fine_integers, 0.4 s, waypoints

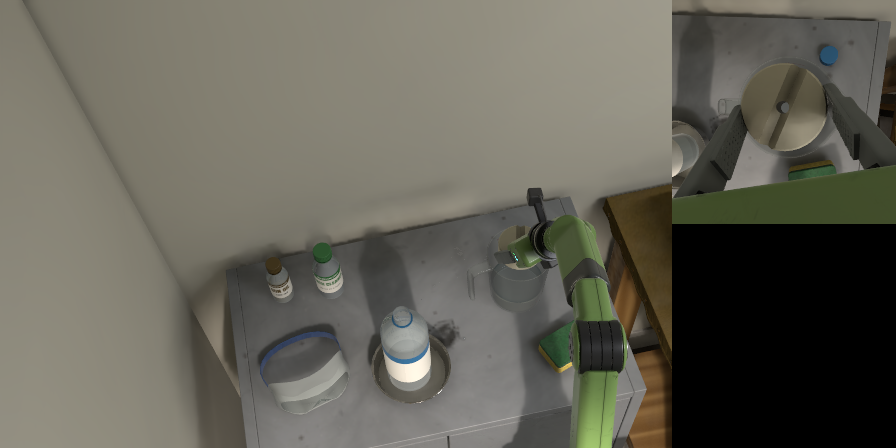R 484 -42 172, 50 17 -85, 33 -95 0, 79. Camera -353 268 1605, 56 1 -83, -17 -98 -12
48430,-4189,17170,-28947,-4866,-8358,7917

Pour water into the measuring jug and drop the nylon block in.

48410,-4285,14680,-28943,-4858,-8366,7140
